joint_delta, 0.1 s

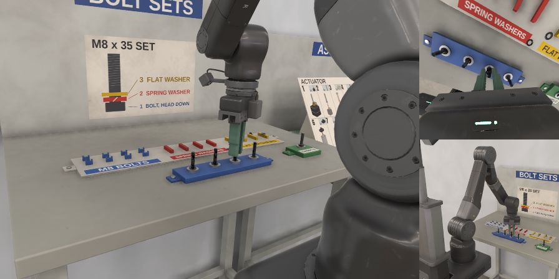R joints 4 35 107 0 39 145, 445 -93 903, 0 0 -100, 50 -86 0, 14. Torso joints 476. Base. Camera -58 319 1116, 79 -54 -29, -55 -84 6

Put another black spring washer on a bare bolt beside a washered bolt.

R500515503500482500486 B500500500
